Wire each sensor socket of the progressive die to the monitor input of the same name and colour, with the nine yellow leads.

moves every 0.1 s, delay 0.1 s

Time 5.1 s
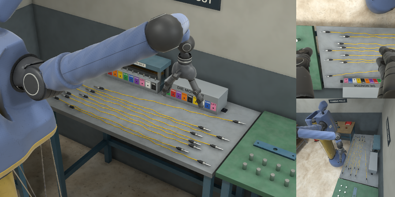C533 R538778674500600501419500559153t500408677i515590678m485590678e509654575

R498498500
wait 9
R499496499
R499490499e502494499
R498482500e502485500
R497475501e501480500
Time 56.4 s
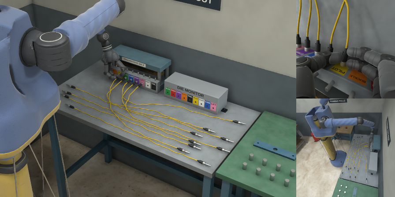C533 R454849837531592475418539542016t500479659i515518660m485516659e457709773

R498497500t500492500i500509500m500515501e490504505
R495491501t500498499i500504500m500511500e490502503
R494487501t500501499m500507500
R494486498
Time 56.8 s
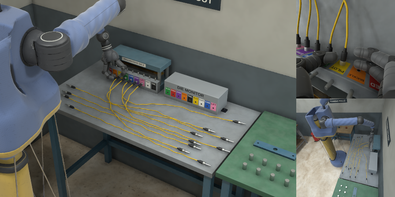C533 R453847837531592474418539542035t500472659i515526660m485530660e456708774

R493488494499499500500m500501500
R484488487499493502500m500496500
R472488480500486505500m500494500
R460490473500479508500
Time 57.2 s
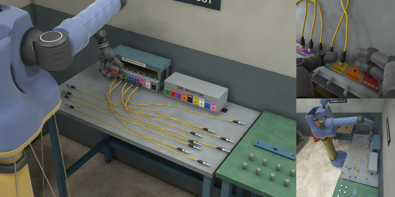C533 R446842832530592477413537533033t500472658i515526660m485529660e460700772

R451492469500473510500e513478493
R445495468500469511500e508481495
R445498468499468511500e506487496
R445499467499469511500e506490496
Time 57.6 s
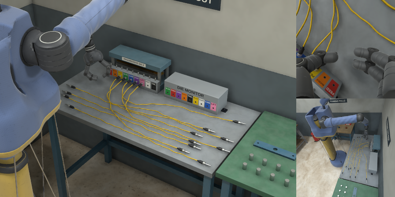C533 R423840819524596489403523491032t500473658i515526660m485526660e464691769

R445499467500469511500e504492497
R446499467500469511500e503494498
R446501467499469512500e502498499
R447507469499469511500e500504501
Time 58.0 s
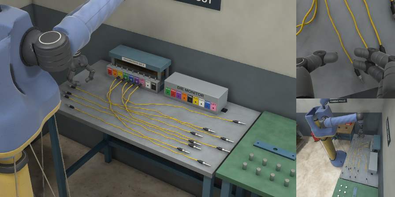C533 R403840807514599497413511452032t500473658i515526660m485526660e465687769

R451514471500471510500e497511503
R463520478500479508500e500523503
R477522486499487506500e510539499
R489517493e513532497
